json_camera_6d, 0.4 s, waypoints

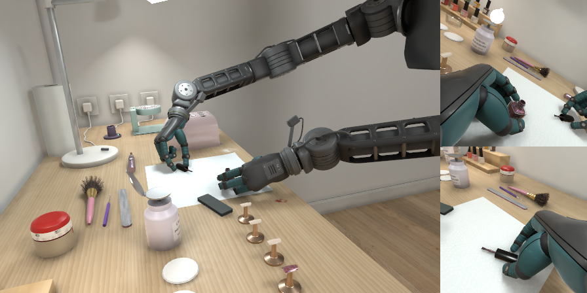R -115 50 860, 33 94 -1, -74 25 -62, 13, tips 15 27 125, 15 67 126, 6 44 74, -10 40 66. L 22 74 737, -64 28 71, 66 -27 70, 30, tips 15 -24 124, 24 -70 125, 6 -70 126, -10 -40 66. Base. Camera 1067, -5 -95 -31
{"right": {"position": [-0.115, 0.050, 0.860], "rotation": [0.584, -0.213, -0.783, -0.742, 0.252, -0.622], "gripper": 0.013, "thumb": [0.015, 0.027, 0.125], "index": [0.015, 0.067, 0.126], "middle": [0.006, 0.044, 0.074], "ring": [-0.010, 0.040, 0.066]}, "left": {"position": [0.022, 0.074, 0.737], "rotation": [-0.389, -0.921, 0.012, 0.660, -0.269, 0.702], "gripper": 0.030, "thumb": [0.015, -0.024, 0.124], "index": [0.024, -0.070, 0.125], "middle": [0.006, -0.070, 0.126], "ring": [-0.010, -0.040, 0.066]}, "base": [0.000, 0.000, 0.000]}

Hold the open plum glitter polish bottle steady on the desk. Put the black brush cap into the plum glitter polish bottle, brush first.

{"right": {"position": [-0.115, 0.051, 0.861], "rotation": [0.589, -0.215, -0.779, -0.736, 0.254, -0.627], "gripper": 0.000, "thumb": [0.018, 0.060, 0.113], "index": [0.021, 0.035, 0.113], "middle": [0.006, 0.044, 0.071], "ring": [-0.010, 0.040, 0.063]}, "left": {"position": [0.023, 0.075, 0.736], "rotation": [-0.389, -0.921, 0.007, 0.656, -0.272, 0.704], "gripper": 0.007, "thumb": [0.020, -0.065, 0.106], "index": [0.022, -0.049, 0.118], "middle": [0.006, -0.049, 0.117], "ring": [-0.010, -0.040, 0.063]}, "base": [0.000, 0.000, 0.000]}
